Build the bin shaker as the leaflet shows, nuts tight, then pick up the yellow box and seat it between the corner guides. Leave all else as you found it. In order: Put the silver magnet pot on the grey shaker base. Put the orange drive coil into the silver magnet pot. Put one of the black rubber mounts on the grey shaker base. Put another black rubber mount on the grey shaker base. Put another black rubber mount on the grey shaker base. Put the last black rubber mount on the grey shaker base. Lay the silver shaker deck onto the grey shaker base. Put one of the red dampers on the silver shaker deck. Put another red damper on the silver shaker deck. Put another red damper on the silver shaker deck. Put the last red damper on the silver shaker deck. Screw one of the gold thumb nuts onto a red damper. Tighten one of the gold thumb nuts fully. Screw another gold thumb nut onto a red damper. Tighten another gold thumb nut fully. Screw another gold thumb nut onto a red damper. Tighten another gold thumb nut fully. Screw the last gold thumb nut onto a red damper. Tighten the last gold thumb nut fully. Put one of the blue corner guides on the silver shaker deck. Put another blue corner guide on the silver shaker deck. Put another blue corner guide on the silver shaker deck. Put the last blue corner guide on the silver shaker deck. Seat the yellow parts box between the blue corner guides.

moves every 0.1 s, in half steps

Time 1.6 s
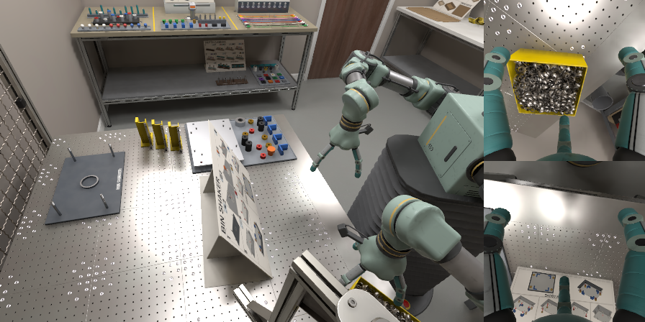C544 R583647409500600500486500401142t500418647i571541647m429541647e607593475 L578652316500600500514500599142t500582647i571459647m429459647e635616280

R502498502 L502496502
R502492502 L502492502
R502480502e499486496 L502478502e496482503
R502460502e499468496 L502460502e496466503
R502442502e499450496 L502440502e494448503
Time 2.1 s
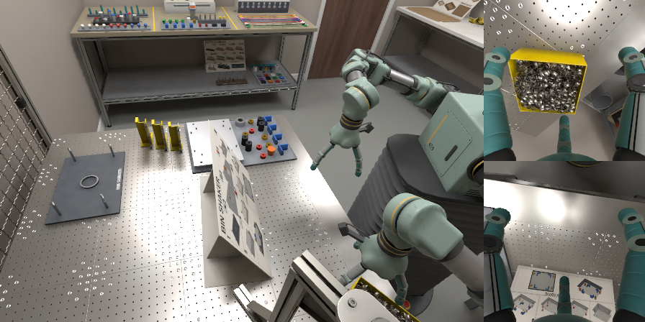C544 R583644409500600500486500401142t500418647i571541647m429541647e607590475 L578650315500600500514500599142t500582647i571459647m429459647e635614280

R504434501e499442496 L503434504e494442503
R504434501e499442496 L503434504e494440503
R502438502e499444496 L502438502e496442503
R502448502e497452496 L502448502e498448500
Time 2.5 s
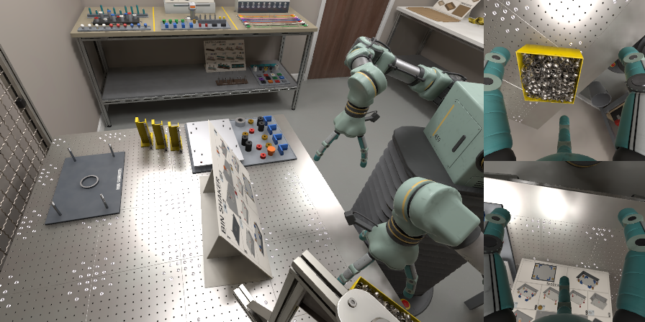C544 R583634409500600500486500401142t500418647i571541647m429541647e607580475 L578639316500600500514500599142t500582647i571459647m429459647e634604280

R502464502e496466499 L502464502e498462500
hold
R503494504
hold
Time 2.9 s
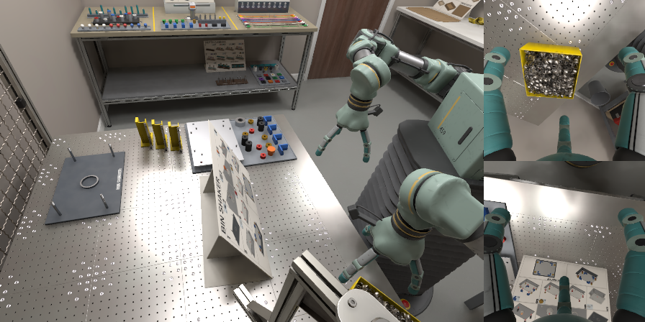C544 R583630409500600500486500401142t500418647i571541647m429541647e606575475 L578635316500600500514500599142t500582647i571459647m429459647e635599280

hold
L502494502
hold
hold
R504496499498500500500
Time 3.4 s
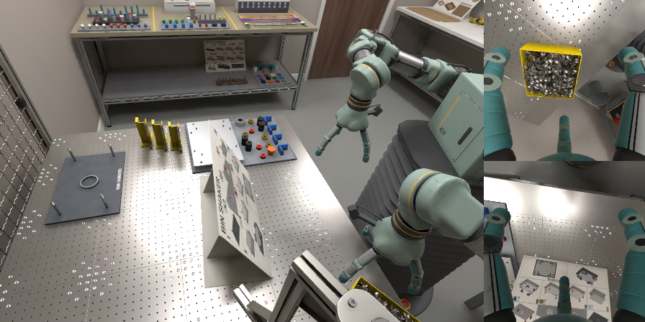C544 R583630409500600500486500401142t500418647i571541647m429541647e607575476 L578635316500600500514500599142t500582647i571459647m429459647e635599280

R503496495496502501500
R504496489492502500500
R505494483487504498500
R508492476483506497500e498510500
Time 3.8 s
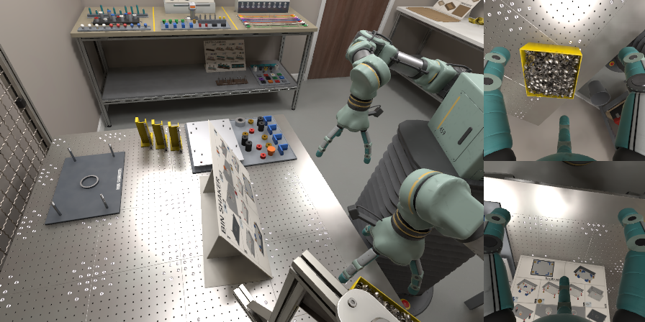C544 R583630407500600497485497401142t500418647i571541647m429541647e606576476 L578635315500600500514500599142t500582647i571459647m429459647e635599280

R508488468477508496500e498508502
R509486462473510497500e499508506
R507480454467510496500e498512509
R506476448463512497500e498514513
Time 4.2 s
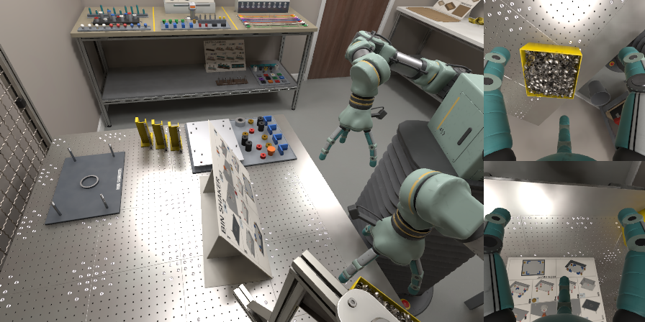C544 R584628400502598482480483404142t500418647i571541647m429541647e606577477 L578635315500600500514500599142t500582647i571459647m429459647e635599280

R505468442458512496500e496518511
R504460438454514495500e496520513
R504450434450514493500e497522515
R499438433444516495500e498522519
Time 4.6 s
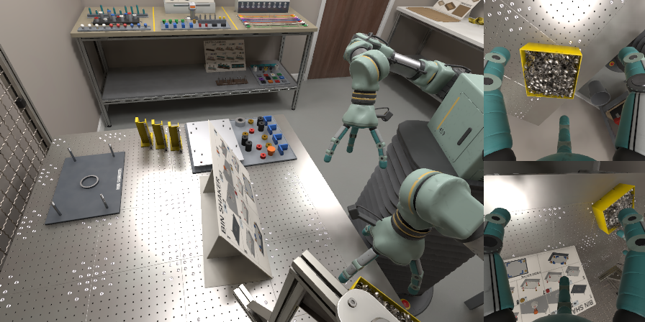C544 R584621388502589455471458414142t500418647i571541647m429541647e606579480 L578635316500600500514500599142t500582647i571459647m429459647e635599280

R495426432440516495500e498524521
R491412434436516496500e496528519
R488400439434516494500e495532517
R485386446430516495500e498530523
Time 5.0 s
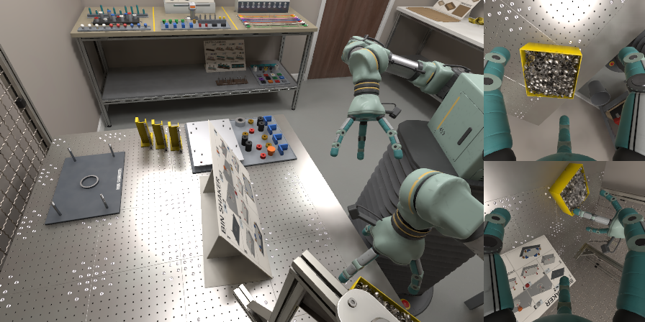C544 R582606376498568426462431438142t500418647i571541647m429541647e606583483 L578635316500600500514500599142t500582647i571459647m429459647e635599280

R481374457426516496500e498532523
R478360470422516499500e498532523
R477348484420518499500e499534525
R474340503418516500500e501532528
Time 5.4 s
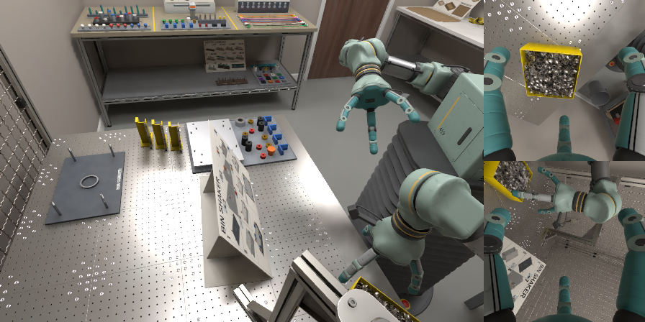C544 R578582370490531405458413476142t500418647i571541647m429541647e606587487 L578635316500600500514500599142t500582647i571459647m429459647e635599280

R476336521418516500500e501534524
R474344534423516511500e503528524
R479380527442518527500e500522510
R488428511468518545500e498512498
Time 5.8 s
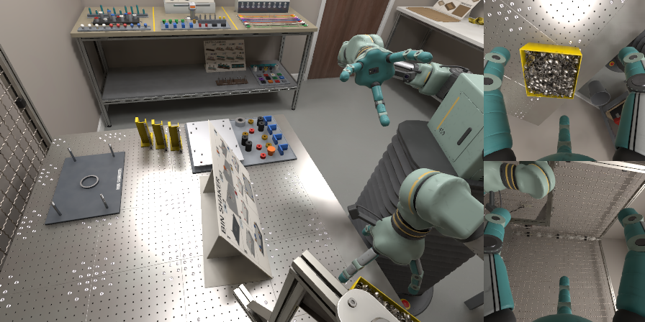C544 R573558373480491402465407516142t500418647i571541647m429541647e607590492 L578635316500600500514500599142t500582647i571459647m429459647e635599280

R499466494489518557500e498500492
R509486482500516561500e497494486
R517494480504512562500e497494484
R522494479504510562500e497492484
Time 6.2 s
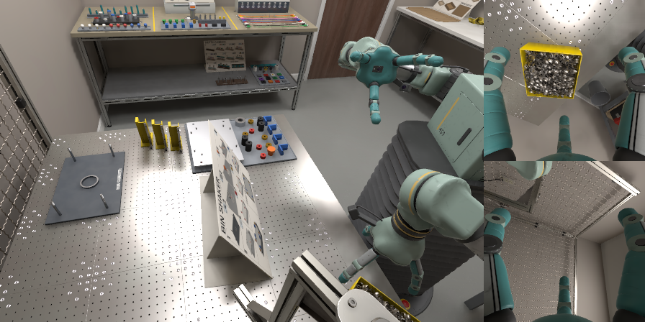C544 R573555371477483404500402518142t500418647i571541647m429541647e606589491 L578635315500600500514500599142t500582647i571459647m429459647e635600280

R529494480504508562500e500484490
R537498479506504560500e500484488
R541500478507502558500e500484488
R545502479507500556500e500482490
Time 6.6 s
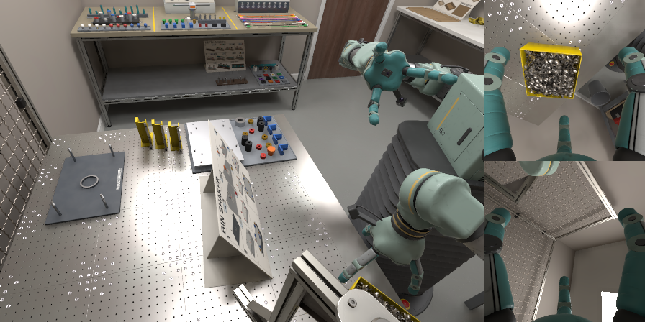C544 R578555367481479404534407514142t500418647i571541647m429541647e606588489 L578635316500600500514500599142t500582647i571459647m429459647e635599280

R545506481507498556500
R547510481506496554500
R546514483508494549500
R546514483507494546500
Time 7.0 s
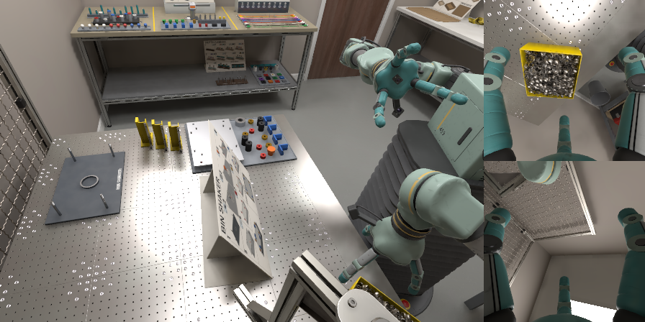C544 R584556364488478403557419511142t500418647i571541647m429541647e606586488 L578635316500600500514500599142t500582647i571459647m429459647e635599280

R542516486508492543500
R540518486508492541500
R537520489509492537500
R535520491508494533500e500492492
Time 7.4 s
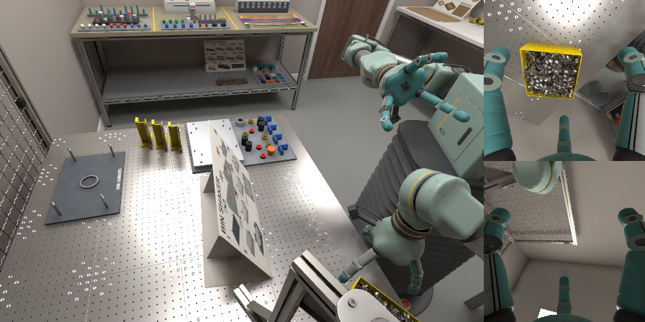C544 R591560361497482402575434510142t500418647i571541647m429541647e606583487 L578635315500600500514500599142t500582647i571459647m429459647e635599280

R531518492508494529500
R527516495505494524500
R524514495504496520500
R520512498503496516500
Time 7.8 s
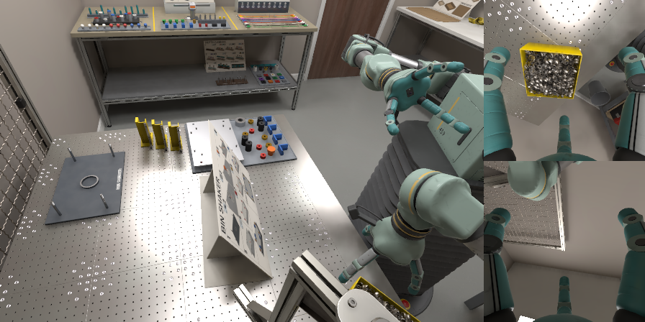C544 R596563359503486401584447510142t500418647i571541647m429541647e606582486 L578635315500600500514500599142t500582647i571459647m429459647e634599280

R514508499505498513500
R510504500
hold
hold
hold
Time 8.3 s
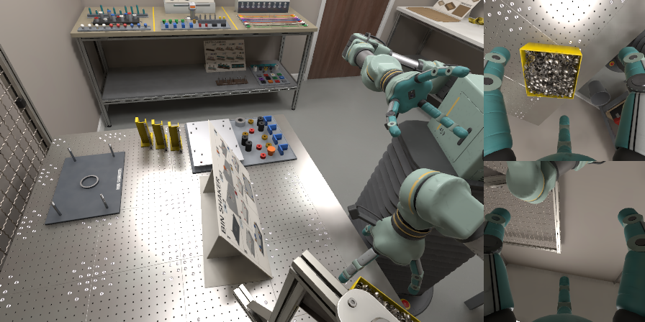C544 R597565359504488401586450510142t500418647i571541647m429541647e607581486 L578635316500600500514500599142t500582647i571459647m429459647e634599280

hold
hold
R505494503
R507494505
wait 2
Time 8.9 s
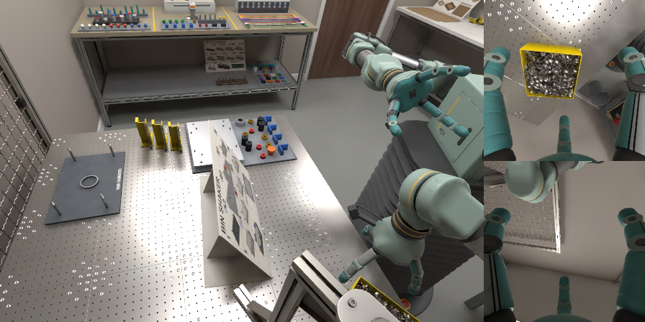C544 R597564359504488401586450510142t500418647i571541647m429541647e607581486 L578635316500600500514500599142t500582647i571459647m429459647e634599280

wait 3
R509498502498498502500
R517498505499494506500
R528500507500488510500
R538504509503484514500e498506500
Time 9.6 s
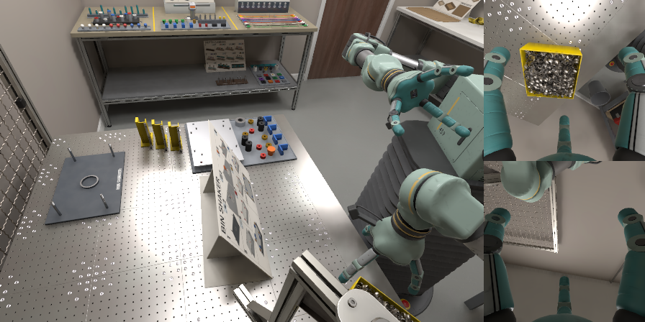C544 R599564359508488401587453513142t500418647i571541647m429541647e607581486 L578635315500600500514500599142t500582647i571459647m429459647e634599280

R551508511503480518500e498508500
R562514514504474522500
R571524519507470525500
R576532526510466529500e501504504
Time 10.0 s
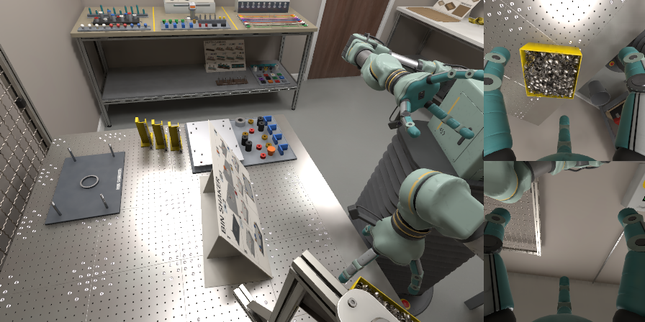C544 R607566361519491402589461521142t500418647i571541647m429541647e607582487 L578635316500600500514500599142t500582647i571459647m429459647e635599280

R579544531515464534500e499508504
R581556539517460537500e499510504
R578570546524460540500e499508506
R572584555528460541500e499510506
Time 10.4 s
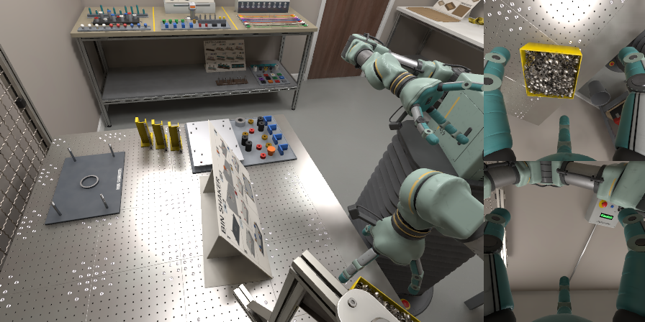C544 R622576366542508410589477540142t500418647i571541647m429541647e607583489 L578635315500600500514500599142t500582647i571459647m429459647e635599280

R563594563533460543500e500510510
R548604570537462546500e500510508
R535610577544466547500e501506506
R516612581548472548500e501504506
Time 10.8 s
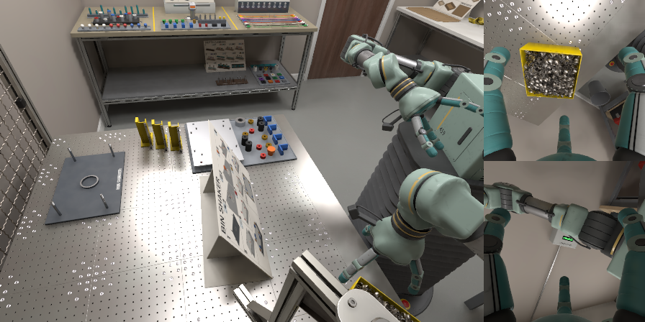C544 R631594378555537425583489555142t500418647i571541647m429541647e607584491 L578635316500600500514500599142t500582647i571459647m429459647e635599280

R500612586552476547500e501504504
R483606591554482547500e501504504
R469598594553488545500e501504504
R459588593553494545500e501504506
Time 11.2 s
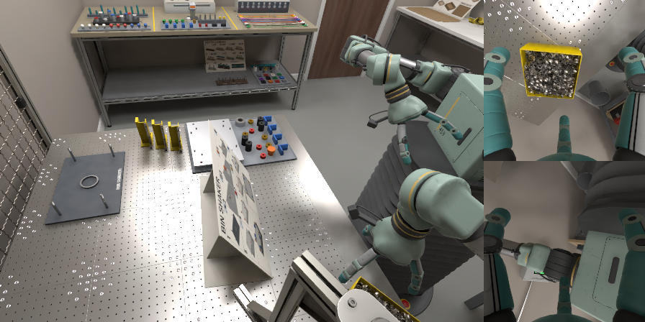C544 R629614393549570447579492561142t500418647i571541647m429541647e608585493 L578635315500600500514500599142t500582647i571459647m429459647e634599280

R450576591553500543500e501502504
R446564588551506541500e501502506
R443550584548510538500e501502506
R446538580544514536500e501502506
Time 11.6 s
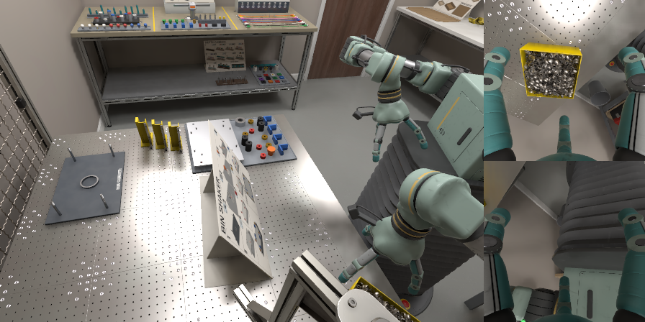C544 R620626408530591470582492557142t500418647i571541647m429541647e608586494 L578635316500600500514500599142t500582647i571459647m429459647e634599280

R449528573539516533500e501502504
R454520566534518530500e501502504
R458512559529518525500e501502504
R465508550525518522500e500502502
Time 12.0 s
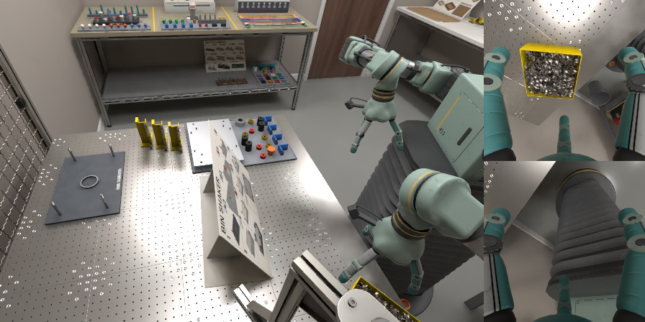C544 R611631420512599488588495548142t500418647i571541647m429541647e608587496 L578635316500600500514500599142t500582647i571459647m429459647e635599280

R472504542520518519500e500502502
R480502534515516515500e500504500
R487500527512512512500e500502498
R491498518e500502498
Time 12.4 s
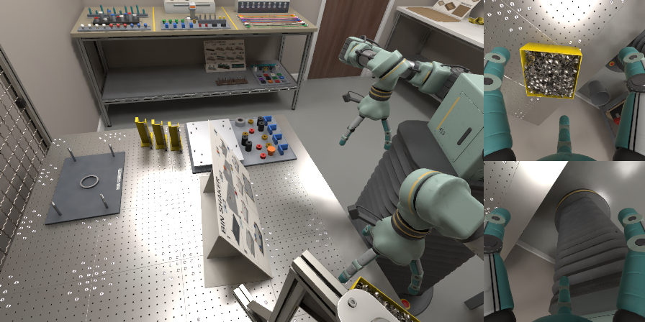C544 R607632427502600498592499539142t500418647i571541647m429541647e608588496 L578635316500600500514500599142t500582647i571459647m429459647e635599280

R496498511505504505500
hold
hold
R502498502500500500500
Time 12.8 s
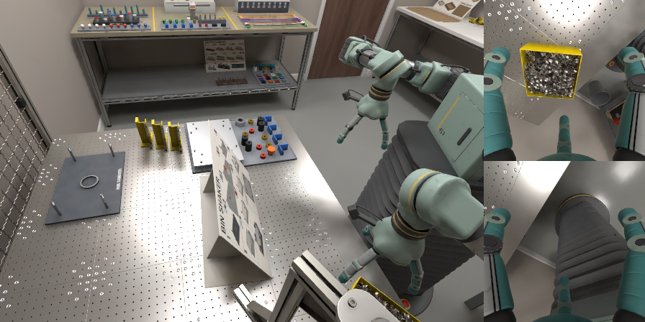C544 R606632428500600500593500537142t500418647i571541647m429541647e608587496 L578635315500600500514500599142t500582647i571459647m429459647e635599280

hold
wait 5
R504502501500486500500t500505500i496498500m504498500
R504506501500470500500t500512500i490494500m510494500
R502510502500448500500t500511500i490494500m510494500
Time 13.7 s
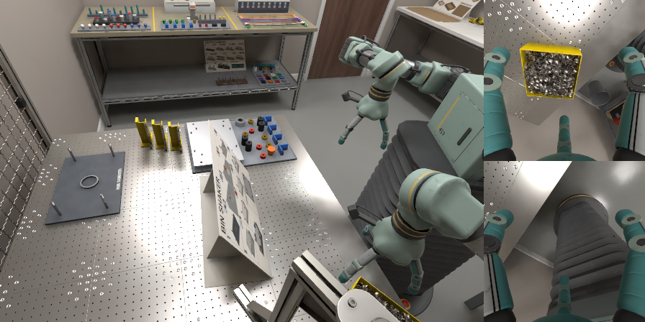C544 R606632428500600500590500543136t500424647i566538647m434538647e608587496 L578635316500600500514500599142t500582647i571459647m429459647e634599280

R502514502500432500500t500509499i491495499m509495499
R502516502500420500500t500506500i491495500m509495500
R502520502500416500500t500505500i490494500m510494500
R502520502498416500500t500506500i490494500m510494500
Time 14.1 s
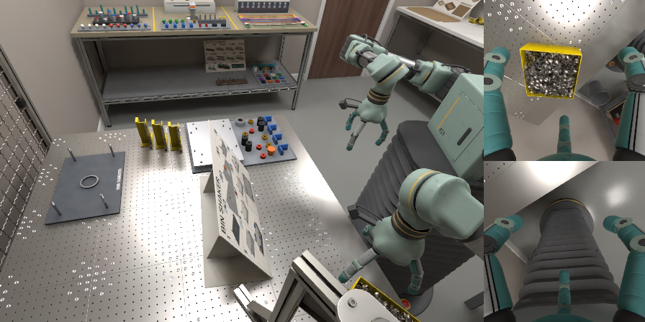C544 R606635428500600501565499576110t500435647i553531647m447531647e609586497 L578635316500600500514500599142t500582647i571459647m429459647e634599280

R502520502498416500500t500507500i490494500m510494500
R502520502498414500500t500508500i490494500m510494500e500502502
R502520502500414502500t500508500i490494500m510494500e500500498
R502520502500414502500t500508500i490494500m510494500e500500498
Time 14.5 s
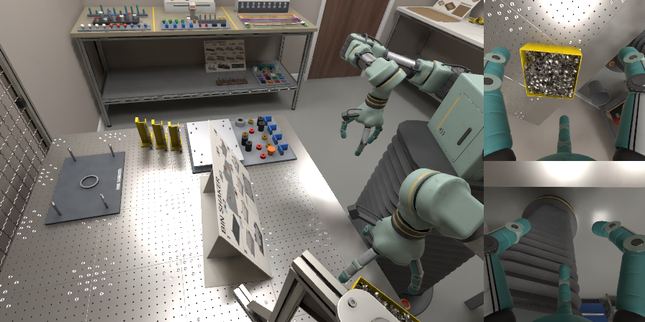C544 R606639428500600500521500598084t500444647i541524647m459524647e609585498 L578635316500600500514500599142t500582647i571459647m429459647e634599280

R502520502500416500500t500508500i496498500m504498500
R502518502500416500500t500508500i495498500m505498500
R502518502500414500500t500511500i496498500m504498500
R503518504500414500500t500502500i496497499m504497499
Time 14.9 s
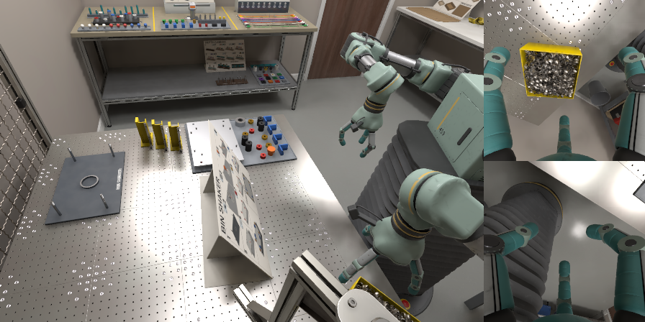C544 R606643428500600500473500596067t500455647i535520647m465520647e609584498 L578635315500600500514500599142t500582647i571459647m429459647e635599280

R502520502500414500500t500510498i484491496m516491496
R502520502500416500500t500503500i499499500m501499500
R502520502498414500500t500511498i491495497m509495497
R502520502498414500500t500501501i507504502m493504502
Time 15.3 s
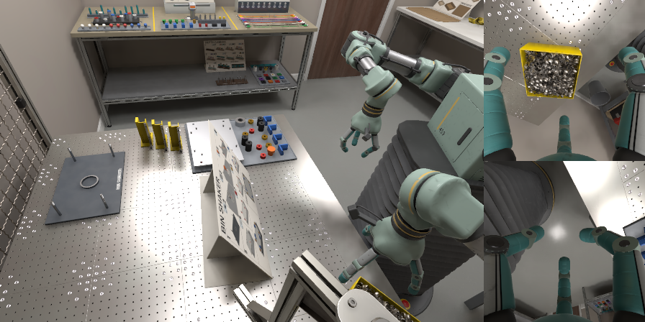C544 R606646428500600500430500572050t500463646i527515645m473516645e610583497 L578635315500600500514500599142t500582647i571459647m429459647e635599280

R502520502500414500500
R504520501500416500500t500497501i507504502m493504502e498506498
R504520501500416500500
R504520501500416500500
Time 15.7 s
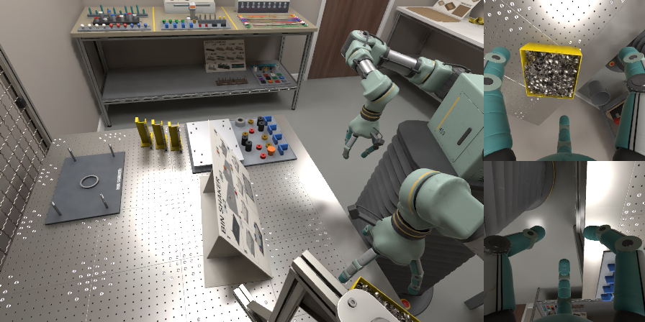C544 R606650428500600500405500530059t500462647i532519647m468519647e609583497 L578635315500600500514500599142t500582647i571459647m429459647e635599280

R502518502500420500500
R502514502500432500500
R502510502500450500500
R503504504500470500500
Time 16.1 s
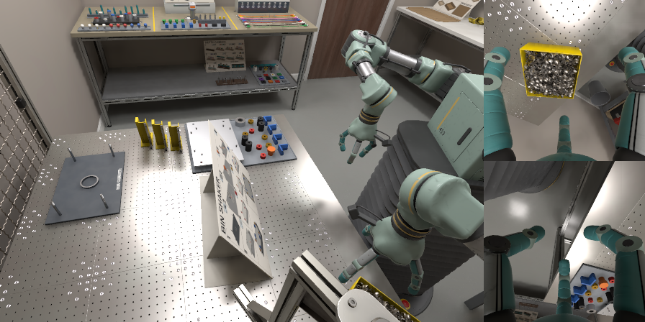C544 R606653428500600500401500490059t500462647i533519647m467519647e609583497 L578635316500600500514500599142t500582647i571459647m429459647e635599280

hold
R502498502
hold
hold
B500499501
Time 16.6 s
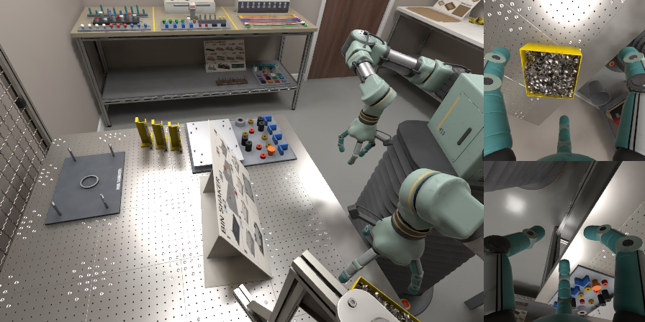C544 R606653428500600500401500483059t500462647i533519647m467519647e609582497 L578635316500600500514500599142t500582647i571459647m429459647e635599280

B500496503
B499492507
B499487511
R503498506 B499482515
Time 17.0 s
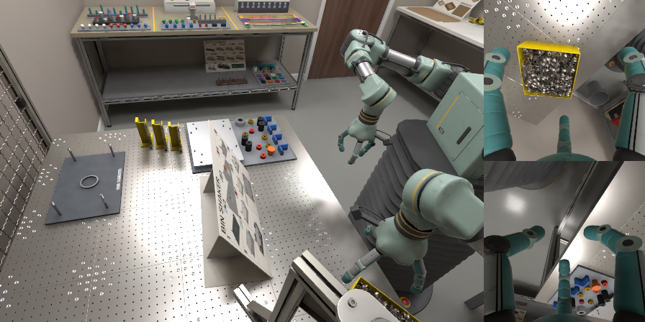C544 R606653429500600500402500482059t500462647i533519647m467519647e609582498 L581635316500600500512500599142t500582647i571459647m429459647e638599282

B499477518
B498473522
B498469526
B499464529
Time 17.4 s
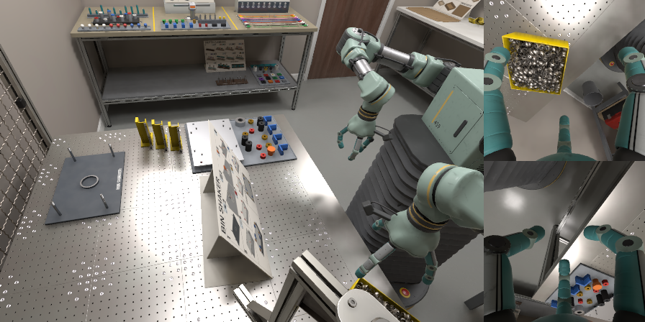C544 R607654433500600500403500477059t500462647i533519647m467519647e606583504 L588635320500600500507500600142t500582647i571459647m429459647e648599289

B499460532
B498456536
B498453539
B498449542
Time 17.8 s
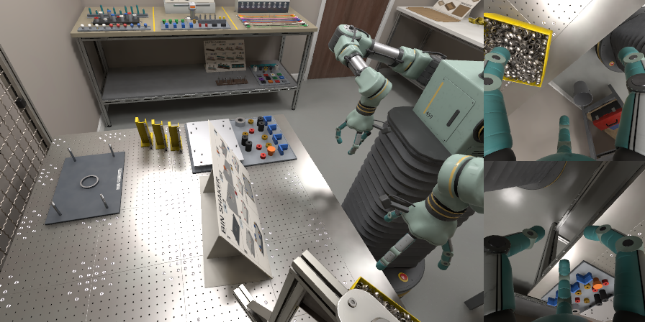C544 R608654443500600500406500466059t500462647i533519647m467519647e600583511 L602635327500600500496500600142t500582647i571459647m429459647e663599303

B498445545
B498442548
B499439550
B499436552
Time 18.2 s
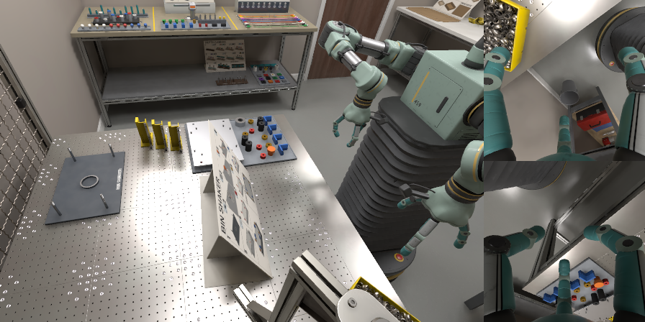C544 R609653452500600500411500455059t500462647i533519647m467519647e590583521 L616635337500600500484500599142t500582647i571459647m429459647e682599323

B498433554
B498431556
B499429558
B499427560
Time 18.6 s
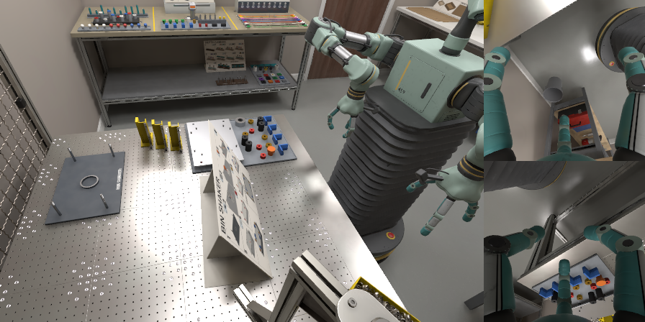C544 R607653468500600500420500440059t500462647i533519647m467519647e578583531 L635635356500600500467500594142t500582647i571459647m429459647e701599350

B498426561
B499424562
B499423563
B499422564
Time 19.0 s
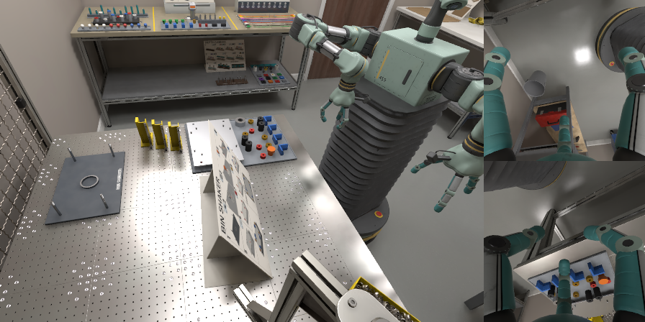C544 R602653482500600500432500426059t500462647i533519647m467519647e562583539 L650635377500600500450500587142t500582647i571459647m429459647e716599383

B499422564
B499421565
B499422565
B499422564
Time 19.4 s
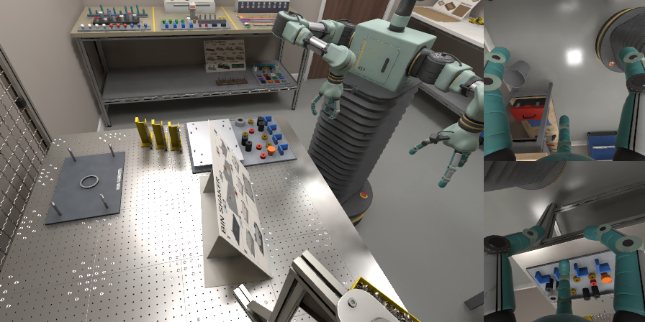C544 R596654494500600500446500416059t500462647i533519647m467519647e545583544 L660635398500600500437500577142t500582647i571459647m429459647e725599420

B499422563
B499423563
B499425562
B499426561
